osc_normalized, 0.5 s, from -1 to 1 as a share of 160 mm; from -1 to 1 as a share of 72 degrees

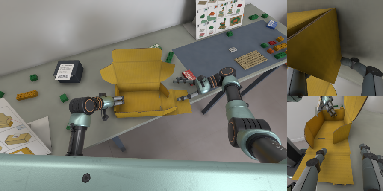R 511 -178 38, -15 89 -44, 98 17 0, 101, tips 0 -31 156, 12 71 149, -12 101 130. L 467 151 27, 54 -37 -75, 12 92 -36, 24, tips 0 21 129, 12 -20 130, -12 -20 131. Base. Head 2 60. Camera 119 3 683, 50 2 -87, 3 -100 0

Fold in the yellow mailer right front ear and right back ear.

[0.000, -0.003, -0.001, 0.000, 0.000, 0.000, -0.58, 0.000, 0.000, 0.000, 0.000, 0.000, 0.000, 0.000, 0.000, 0.000, -0.087, 0.004, 0.386, -0.175, 0.198, -0.065, 0.62, 0.000, 0.000, 0.000, 0.000, 0.000, 0.000, 0.000, 0.000, 0.000, 0.000, 0.000, 0.000, 0.000, 0.000]
